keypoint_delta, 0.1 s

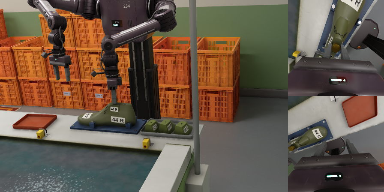R -460 581 1888, 0 100 0, -83 1 56, 64. L -198 679 1788, -1 100 0, -3 0 100, 28. Base. Camera 825, -3 35 94, 100 7 0

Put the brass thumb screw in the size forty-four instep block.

R500500500 L500496500492500469509500530 B500500500
